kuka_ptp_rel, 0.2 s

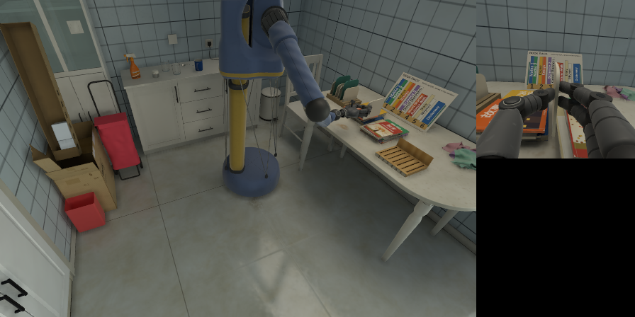R joints 36 56 -92 109 52 -10 139, 756 -223 916, 92 38 1, 38 -92 -1, 0, tips 0 -10 175, 15 12 177, -15 12 177. Torso joints 817. Base. Camera -89 -1807 1754, -2 77 -64, 100 3 1

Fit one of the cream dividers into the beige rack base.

PTP_REL {A1 -0.09, A2 2.79, A3 0.22, A4 -1.66, A5 0.01, A6 2.46, A7 3.49}
GRIP(0.4)
SET_thumb({thumb_x 0.0, thumb_y -0.5, thumb_z 1.2})
SET_index({index_x 0.0, index_y -1.8, index_z 0.0})
SET_middle({middle_x 0.0, middle_y -1.0, middle_z 0.7})
SET_torso({t1 1.6})
